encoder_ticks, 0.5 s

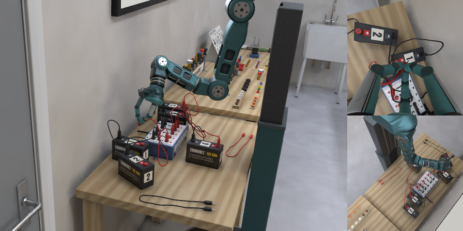R joints -17 3 114 46 -106 77, 401 198 209, 33 23 -92, 62 -78 3, 5, tips 0 -13 151, 4 2 151, -13 8 151. Torso joints 840. Base. Camera -135 1632 888, 25 -89 -39, -95 -29 6
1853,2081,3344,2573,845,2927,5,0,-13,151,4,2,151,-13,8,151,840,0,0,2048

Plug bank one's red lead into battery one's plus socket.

1939,2141,3159,2729,927,3199,0,-1,-4,147,3,1,150,-4,-3,145,840,0,0,2048
